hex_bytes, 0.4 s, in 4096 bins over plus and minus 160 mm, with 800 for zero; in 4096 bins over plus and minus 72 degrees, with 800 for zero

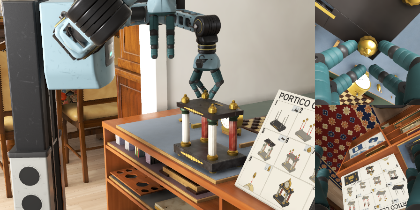R 8 179 1232, 0 100 0, 1 0 100, 112, tips 19 -66 131, 19 66 131, -19 66 131, -19 -66 131. L 153 394 1679, 0 100 1, -92 0 39, 26, tips 18 21 130, 19 -21 131, -19 -9 127, -19 10 127. Base. Camera 603, -1 25 97, 100 2 0

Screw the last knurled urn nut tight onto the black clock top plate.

80080080080080080000080080080080080080080080080080080080084E8A87F780180D2CFB4A8008038008007F780080079781D80085F81E800800800
